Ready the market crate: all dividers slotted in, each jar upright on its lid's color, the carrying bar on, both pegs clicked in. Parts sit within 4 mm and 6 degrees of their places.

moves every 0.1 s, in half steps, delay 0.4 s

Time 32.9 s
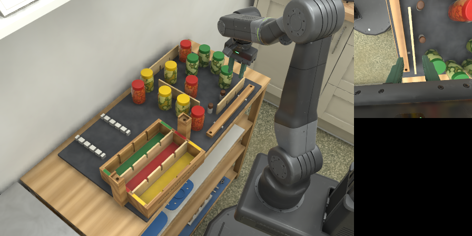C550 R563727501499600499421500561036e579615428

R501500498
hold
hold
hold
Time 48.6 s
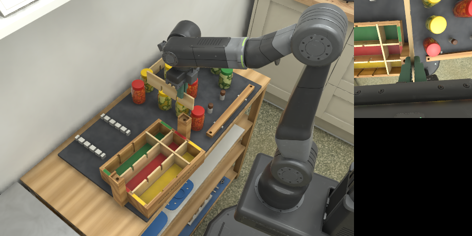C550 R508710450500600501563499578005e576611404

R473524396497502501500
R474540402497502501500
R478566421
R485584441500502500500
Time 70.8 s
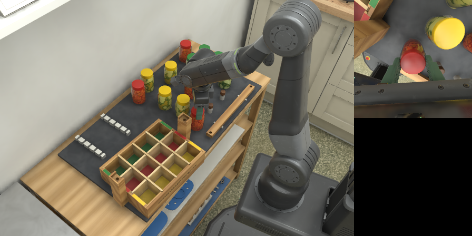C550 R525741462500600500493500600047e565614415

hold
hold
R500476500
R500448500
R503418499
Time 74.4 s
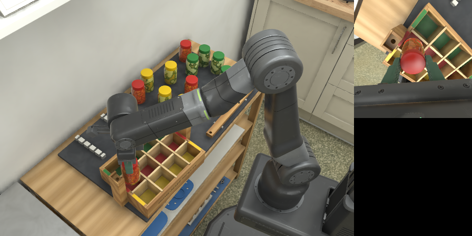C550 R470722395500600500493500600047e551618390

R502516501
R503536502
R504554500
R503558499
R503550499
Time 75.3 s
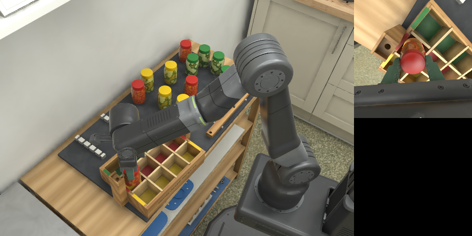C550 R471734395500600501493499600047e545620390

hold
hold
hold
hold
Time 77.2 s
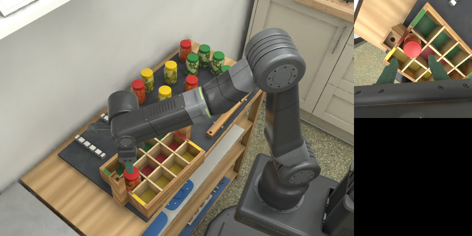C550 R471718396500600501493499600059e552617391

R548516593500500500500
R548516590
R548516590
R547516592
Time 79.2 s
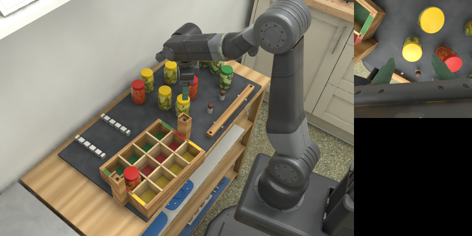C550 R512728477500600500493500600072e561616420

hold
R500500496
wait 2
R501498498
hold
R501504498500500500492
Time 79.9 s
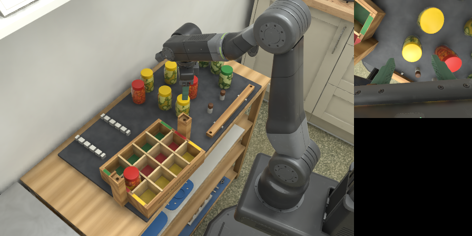C550 R512728477500600500493500600072e561616420

R501528498
R501554498
R501558498
R501546498
R501524498
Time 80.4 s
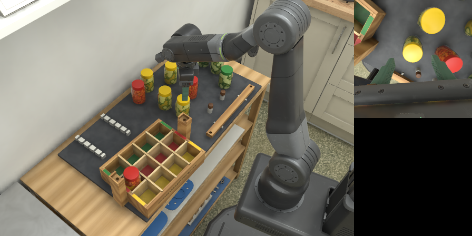C550 R512729476500600500493500600072e561616420

hold
hold
R501498498500500500460
R501498498500500500460
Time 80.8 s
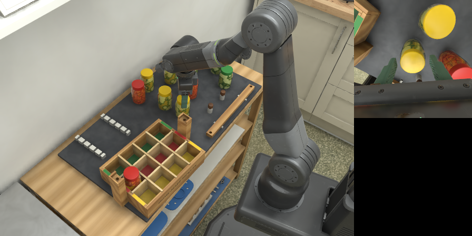C550 R512741476500600500493500600064e556619424

R501498498500500500460
R503498499500500500460
R503500499500500500490
R501500498500500500490
R501500498500500500490
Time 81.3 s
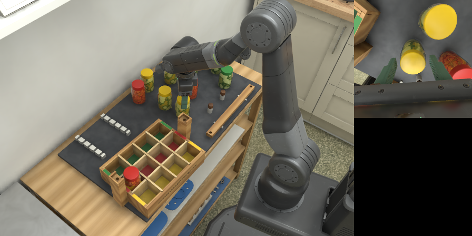C550 R512741476500600500493500600050e555619424

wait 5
R503476499
R503450499
R500420500
R500400500
R500392496
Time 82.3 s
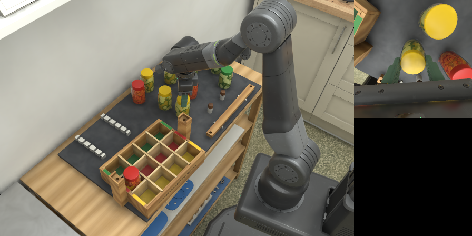C550 R512741476500600500493500600047e555619424

R499392490
R493400470
R485412448
R476434424
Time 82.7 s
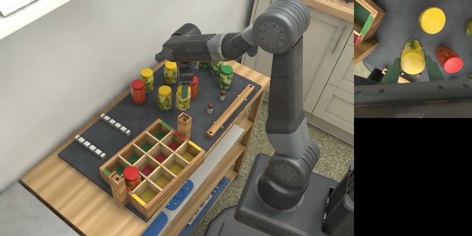C550 R512726476500600499493501600047e562616419

R472456408
R470476399
R470490397
R468498396
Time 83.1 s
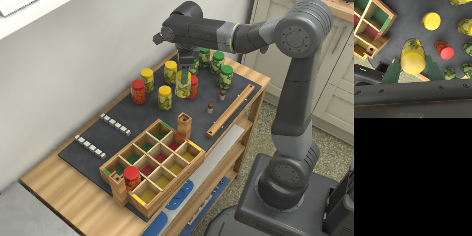C550 R510705470500600500493500600047e572612410

R468500396
R468502396
R468502396
R468500396
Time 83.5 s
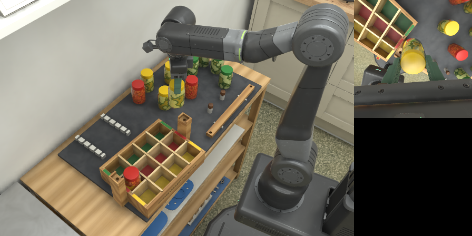C550 R504699450500600500493500600047e577610403

R468500396
R468502396
R467506397
R469514398
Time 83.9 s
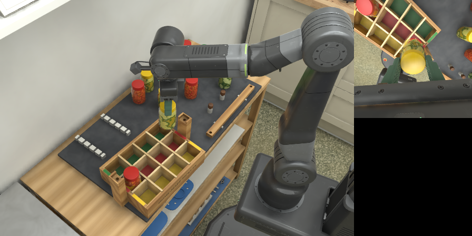C550 R497699428500600500493500600047e579610399

R469526401
R472546412
R479564428
R486568454
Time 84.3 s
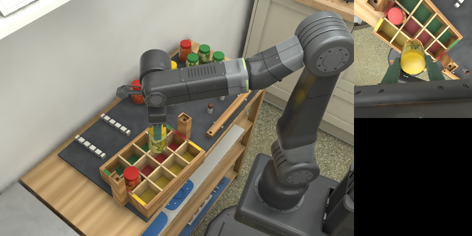C550 R490700405500600500493500600047e576610396

R495560478
R499536494
hold
hold
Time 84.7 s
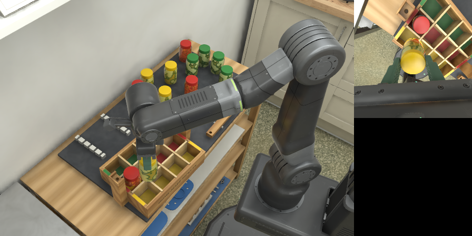C550 R484709387500600500493500600047e568612391

hold
hold
hold
hold
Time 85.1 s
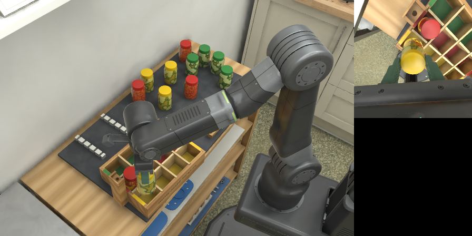C550 R483718384500600500493500600047e563613389

R503498502
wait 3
R502524501
R501550503
R499568502
R500570500
R503562499
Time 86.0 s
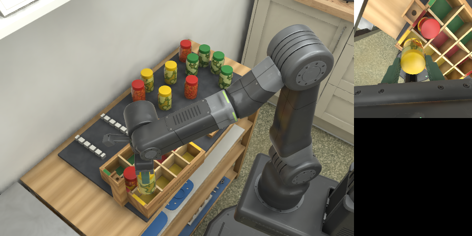C550 R483718384500600500493500600047e563613389

R503546502
R503524502
R502508501500500500512
hold
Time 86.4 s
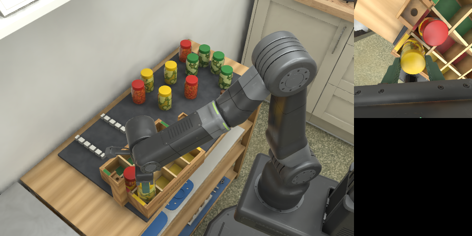C550 R483733384500600500493500600047e556616387

hold
hold
hold
hold
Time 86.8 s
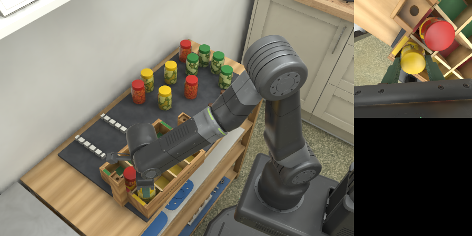C550 R483738384500600500493500600047e551618386

R502462504
R503428511499500502513
R508426545
R512448580
R512474602
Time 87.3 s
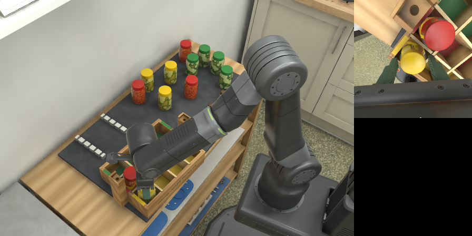C550 R483738384501600500493500600059e551618386

R513496609
R515504613
R514506614503500499500
R514506614
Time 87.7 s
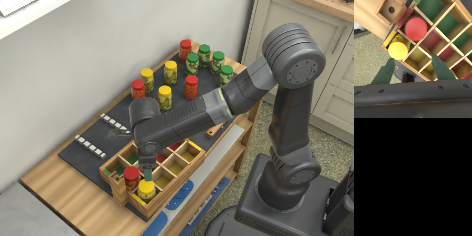C550 R484724396499600499493501600072e561614391

R515506613
R515504613
R515506613
R514506614
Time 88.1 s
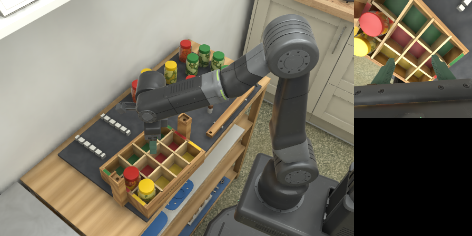C550 R487725420500600499493501600072e561614398

R514506614
R513504612
R513506612
R515506613
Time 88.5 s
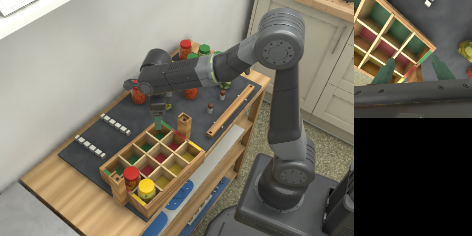C550 R490726444500600499493501600072e557615406

R514506610
R513504593
R511502570
R505500538
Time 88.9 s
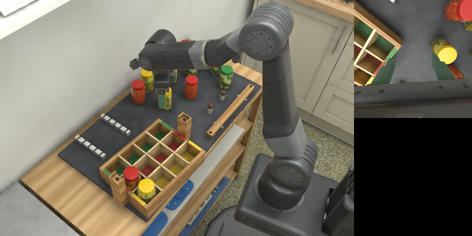C550 R492727468500600499493501600072e553619417

hold
R501498498
hold
hold
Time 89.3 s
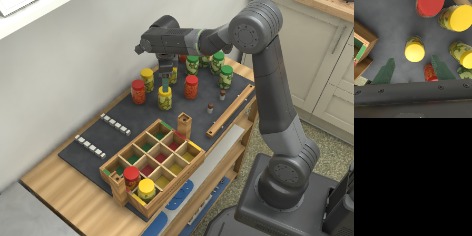C550 R494728487500600499493501600072e549623427

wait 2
R500498496
hold
R500498496
hold
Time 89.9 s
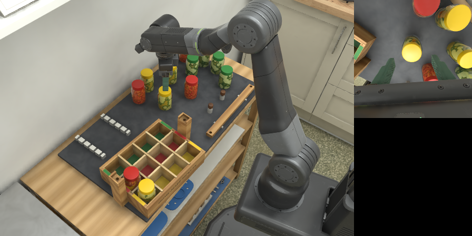C550 R494728487500600500493500600072e549623428

hold
hold
R501528498500500500492
R503556499
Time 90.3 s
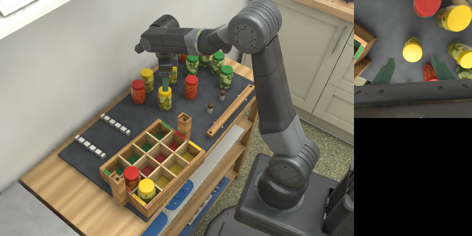C550 R494728487500600500493500600072e549623428

R503562499
R502546497
R502524497
hold
hold
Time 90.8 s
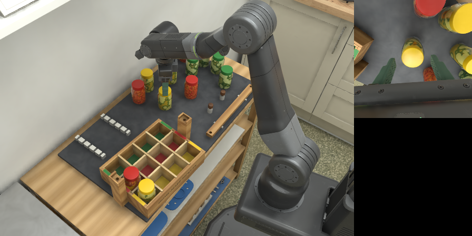C550 R494736487500600500493500600064e546625430

R501498498500502500460
R501498498500502500460
R501498498500500500460
R501498498500498500460
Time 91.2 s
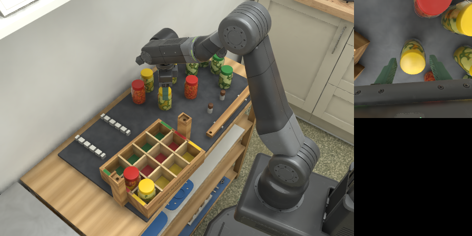C550 R494741487500600500493500600064e544627431

R501498498500500500490
R501498498500500500490
R501498498500500500490
hold
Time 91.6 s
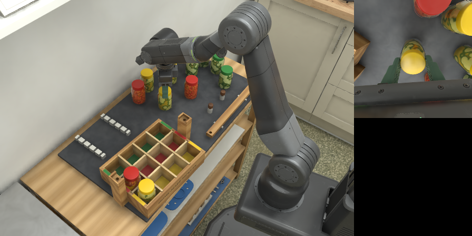C550 R494741487500600500493500600047e544627431

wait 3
R503476499
R501448498
R500416496
R501402487
R501414456
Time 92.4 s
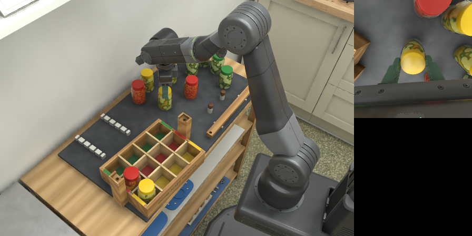C550 R494740487501600499493501600047e545626431

R500442420
R500470397
R500488390
R499498387
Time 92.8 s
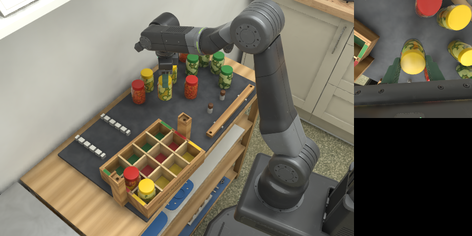C550 R494722483500600500493500600047e552621424

R499498387
R501496388
R501496388
R501496388
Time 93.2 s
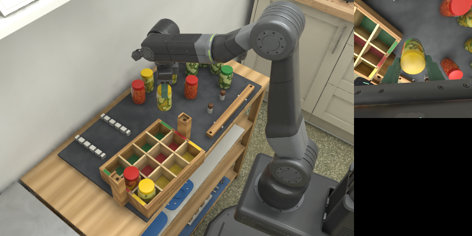C550 R494718463500600500493500600047e558616414

R500498390
R500498390
R499496387
R499496387
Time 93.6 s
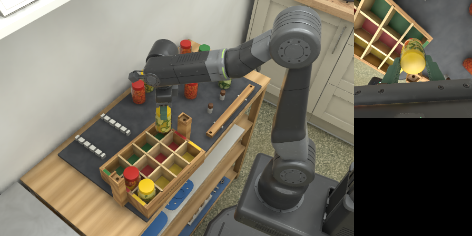C550 R494718439500600500493500600047e565613405

R499498391
R500498408
R501498430
R501498461
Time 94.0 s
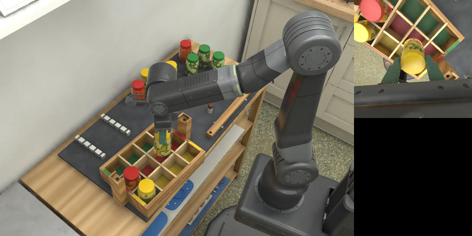C550 R494718415500600500493500600047e571611398

hold
hold
hold
hold
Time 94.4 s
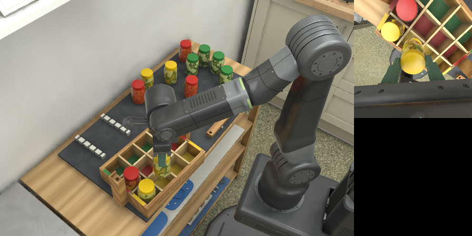C550 R494718397500600500493500600047e573611394

hold
hold
hold
R501498503
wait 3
R503522499
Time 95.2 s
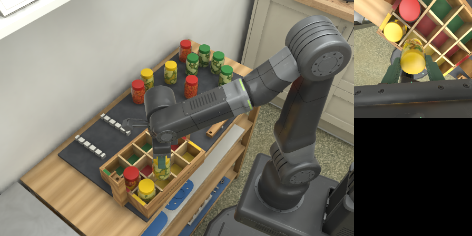C550 R494718396500600500493500600047e573611393

R503550499
R502568501
R502570501
R502562501
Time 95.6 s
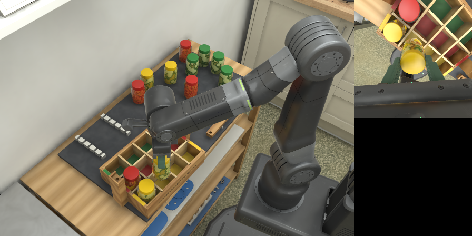C550 R494718397500600500493500600047e572611393

R502546501
R502524501
R502510501500500500512
hold
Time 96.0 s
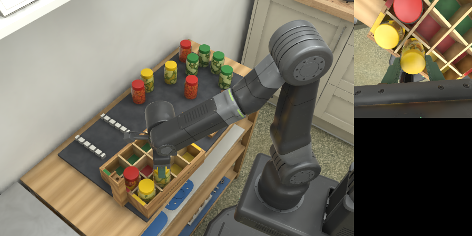C550 R494733397500600500493500600047e564613392

hold
hold
R503498499
hold
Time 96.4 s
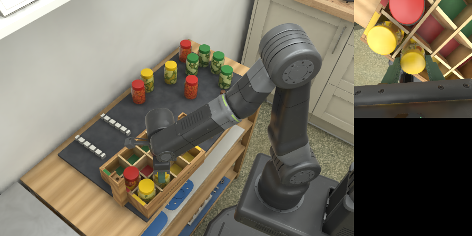C550 R494738397500600500493500600047e559615391

hold
hold
R501462503
R498428511500500500513
R493428542
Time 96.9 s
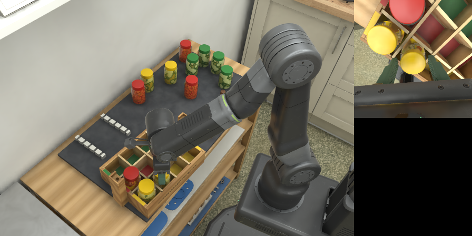C550 R494738396500600500493500600059e559615391

R484450575
R476476596500500500500
R474494604
R473504608
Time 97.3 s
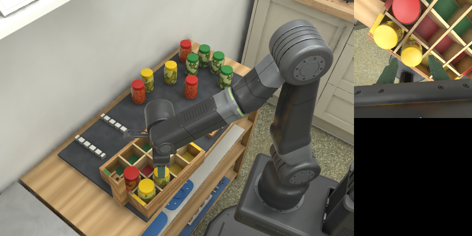C550 R493727400500600500493500600059e566612393

R473506608
R473506608
R473506608
R475506609
